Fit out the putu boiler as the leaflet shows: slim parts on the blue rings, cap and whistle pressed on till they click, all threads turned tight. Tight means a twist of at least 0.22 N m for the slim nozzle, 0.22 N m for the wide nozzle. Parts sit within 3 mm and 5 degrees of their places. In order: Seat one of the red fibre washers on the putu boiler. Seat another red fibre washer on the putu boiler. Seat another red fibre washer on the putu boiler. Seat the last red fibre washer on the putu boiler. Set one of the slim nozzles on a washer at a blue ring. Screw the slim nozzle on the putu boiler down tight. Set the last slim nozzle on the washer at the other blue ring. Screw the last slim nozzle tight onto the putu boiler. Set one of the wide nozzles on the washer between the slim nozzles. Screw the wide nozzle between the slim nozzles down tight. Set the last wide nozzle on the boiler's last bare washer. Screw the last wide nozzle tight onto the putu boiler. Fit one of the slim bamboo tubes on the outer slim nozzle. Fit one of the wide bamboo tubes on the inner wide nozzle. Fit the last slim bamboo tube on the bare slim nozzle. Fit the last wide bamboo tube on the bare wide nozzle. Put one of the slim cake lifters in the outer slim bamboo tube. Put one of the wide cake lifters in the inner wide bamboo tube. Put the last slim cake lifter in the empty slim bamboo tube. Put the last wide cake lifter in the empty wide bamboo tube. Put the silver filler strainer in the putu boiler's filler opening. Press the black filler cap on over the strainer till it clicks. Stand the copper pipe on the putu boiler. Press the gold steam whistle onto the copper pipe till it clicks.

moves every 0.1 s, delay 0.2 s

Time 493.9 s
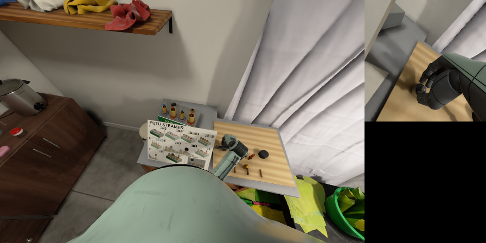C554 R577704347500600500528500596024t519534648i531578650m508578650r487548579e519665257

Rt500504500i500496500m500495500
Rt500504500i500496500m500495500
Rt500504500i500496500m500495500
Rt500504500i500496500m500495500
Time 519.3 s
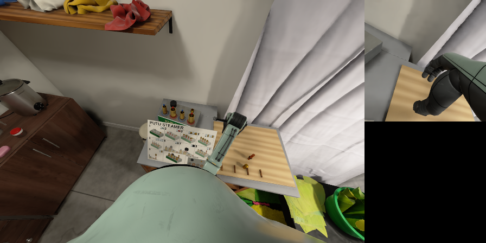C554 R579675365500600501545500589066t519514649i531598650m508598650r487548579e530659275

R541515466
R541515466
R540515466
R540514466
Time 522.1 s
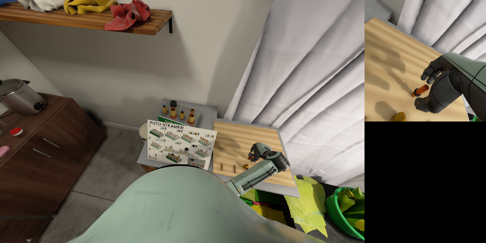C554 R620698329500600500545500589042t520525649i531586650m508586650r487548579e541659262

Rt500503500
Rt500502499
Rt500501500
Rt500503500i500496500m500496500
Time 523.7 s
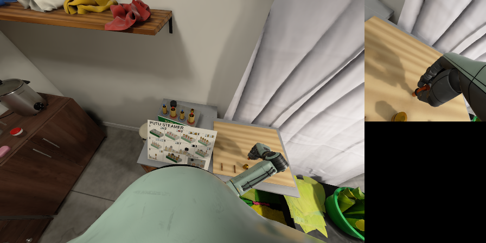C554 R620699329500600500545500589008t519539649i531565651m508568650r487548579e541659262

R500490502500499501500t501505499i499497499m500497499r500500496
R497486507500498501500r500500497
R492485512500496500500i499496499r500500497
R484487521500493500500r500501497
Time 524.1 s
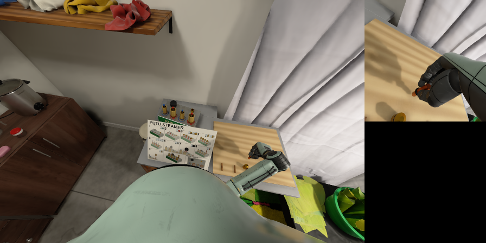C553 R619694330500600500543500590007t520541648i531566650m508568650r487548574e542659263

R476490528500491500500
R471490533500489500500r500501497
R469490536500488501500
R468489537500488501500t501506498r500501498
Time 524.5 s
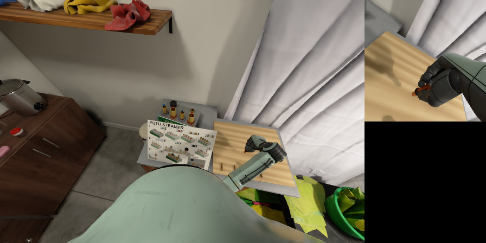C554 R610689340501600500533500594007t520541648i531566650m508568650r487549571e541658265

R467489537500488501500t501507498m499496498r500501498
R467489537500487501500t501506498m499497498
R467489537501487501500t501507498m500496498r500501499
R467490537501488501500t501506499m500497499
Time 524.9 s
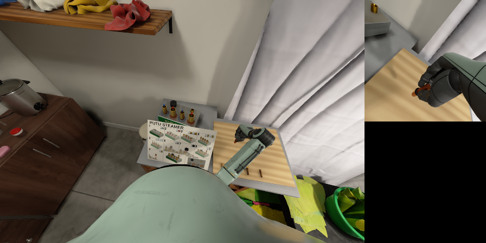C554 R595683356500600500515500599006t520541648i531566650m508568650r487550568e540657272

R467489536500488500500t501507499
R466489536500488500500t501508498i499496499m500496498
R466489536501488501500
R466489536501488501500
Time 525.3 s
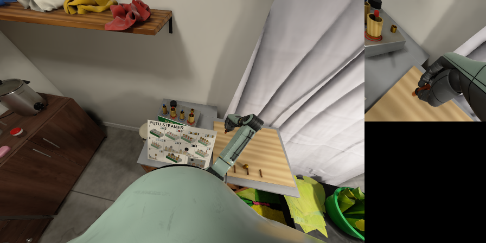C554 R577676374500600499494501600006t520542649i531566650m508568650r487551568e539653283

R466489536500488501500i499495498
R465489535500488500500
R465490535501488500500
R465492535501488501500
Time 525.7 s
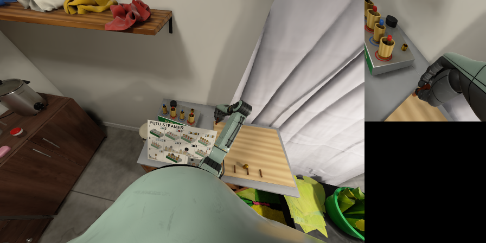C554 R563672387500600499477501597006t520542648i531566650m508568649r487551568e538650291

R464494536500488501500
R464498536500488500500
R464502535501488500500
R464506534501488501500
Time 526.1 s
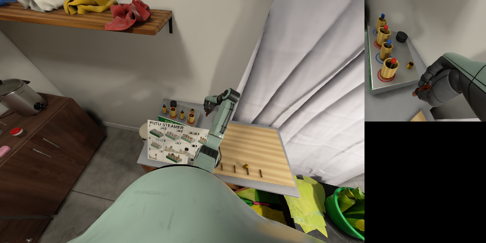C554 R544668405500600499457501590006t520542648i531565650m508568649r487551568e534641306

R466509532501489501500
R471510527501490500500
R478510522501492500500
R485508516501495500500
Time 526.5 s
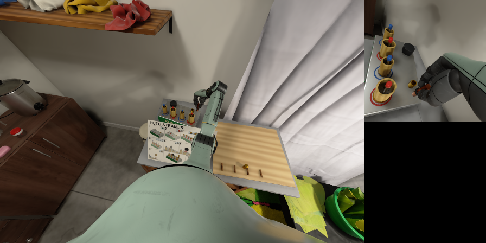C554 R528671418500600499442501581006t520542648i531565650m508568649r487551568e530632317

R491506510501497500500
R497504505
Rt501507498i499497499
Rt500505498i499498499m499497499
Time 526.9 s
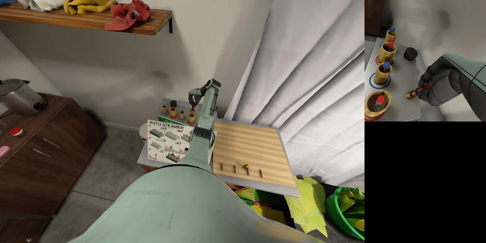C554 R523673423500600499438500578006t520542648i531565650m508568649r487551568e528629321

hold
hold
R501504502i500497499
R501506502
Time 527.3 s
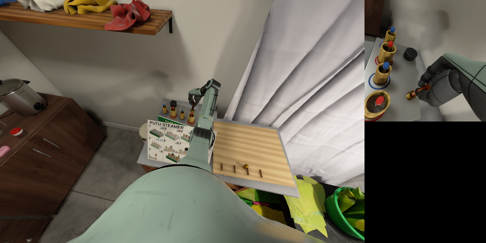C554 R523673423500600500438500578007t519541648i530566650m508568650r487551568e528629321

R501507502
R501508502
R501510501
R501513500
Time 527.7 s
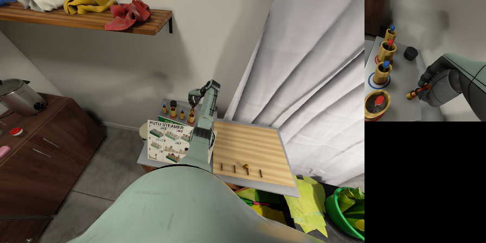C554 R523675423500600500438500578006t519541648i531566650m507568650r487551568e528629321

R501514501
R501513501
R501511501
R501508501
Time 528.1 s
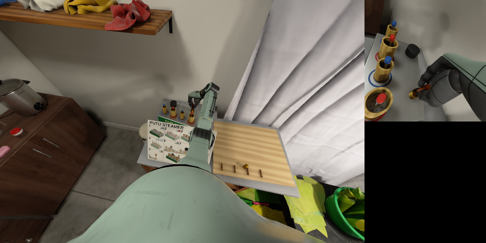C554 R523681423500600500438500578006t519541648i531566650m507568650r487551568e528629320

hold
hold
hold
Rt501503499i500499499m500498499
Rt500499500i500499500m500499500
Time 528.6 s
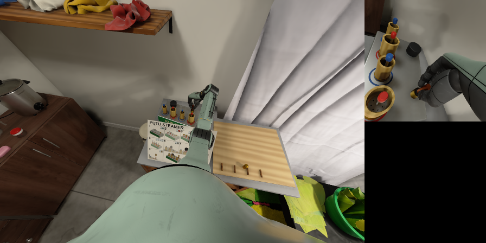C554 R522682423500600500438500578006t519541648i531566650m507568650r487551568e528630320

R501502501500501500500i500501500m500501500
R501502501500502501500i500501500
Rt500499500i500502500m500502500
R502500501500501500500i500502500m500502500
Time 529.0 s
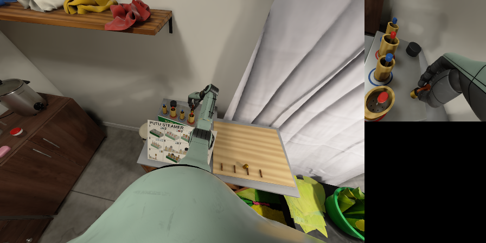C554 R522682423500600500439500579009t519540648i531566650m507569650r487551568e528630320

R502495501t500495500i500506500m500506500r500500501
R502488501t500491500i500512500m500510500r500498505
R505479498500501500500t500489500i500514500m500512500r500497508
R509474493500502500500r500497508
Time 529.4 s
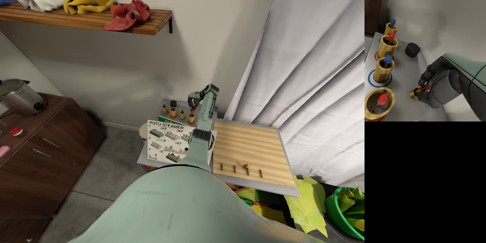C554 R523679423500600500440500580019t519536648i531572650m508575650r487551569e528630319

R517477484499503500500t500497500r500499506
R524483475499505500500m501501500r500500504
R531491468499507501500i499501500
R536496463499508501500
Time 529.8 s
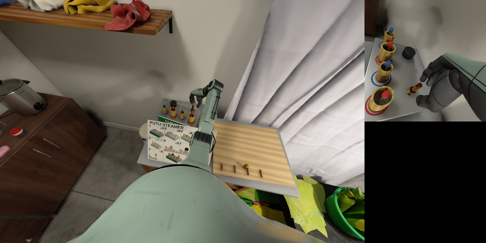C554 R529668416500600501444500583035t519529648i531583650m508583650r487548578e530635315

R537501460499508500500r500500501
R537506460499508500500
R536511460499508500500
R536515460499508500500
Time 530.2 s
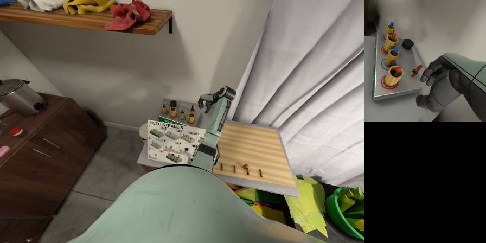C553 R544667398500600501455499589035t519529648i530583650m509583650r487548580e534644302

R535517460499508500500
R535518460499508500500
R535518460498508500500
R534517460498508500500
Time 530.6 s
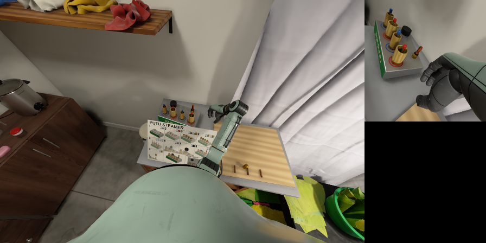C554 R560673380500600501467499594035t519529648i530583650m509583650r487548580e536652288

R533517459499508500500
R533518459499508500500
R533518459499508500500
R533518460499508500500
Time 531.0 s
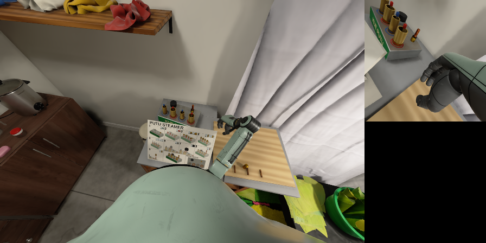C554 R574680362499600501479499598035t519529648i530583650m509583650r487548580e536657275

R533517460499508500500
R532517459499508500500
R532517459499508499500
R531518459499508499500
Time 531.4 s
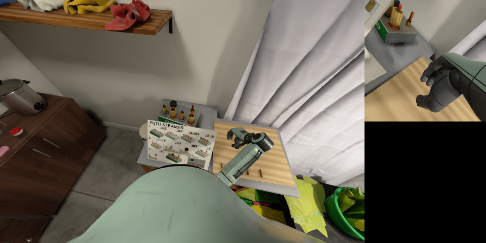C554 R588687343499600501492499600035t519529648i530583650m509583650r487548580e536660266

R531518459499508500500
R530517460499507500500
R526515466499506500500
R521513472499506499500
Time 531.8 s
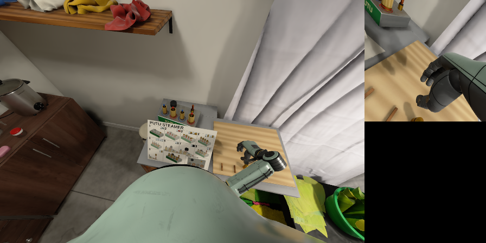C554 R600693327499600501503499600035t519529648i530583650m509583650r487548580e536661260

R516510480499504499500
R511507488499502500500
R506504495
hold
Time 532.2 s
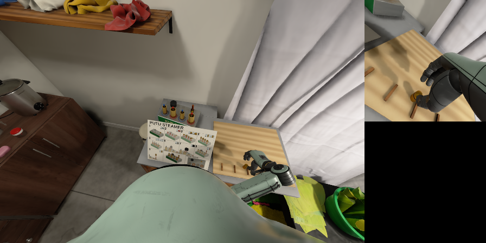C553 R608697315499600501510500599035t519529648i530583650m509583650r487548580e537661256

hold
hold
R502508500
R503514500
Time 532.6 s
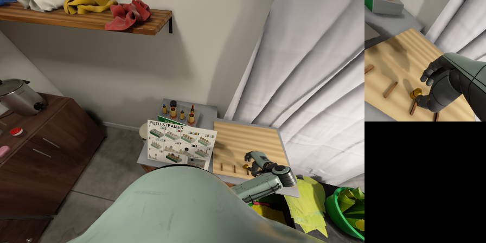C554 R608697315499600500510500599035t519529648i530583650m509583650r487548580e537661255

R503518500
R502519500500501499500
R501518500
R501517500500500500500
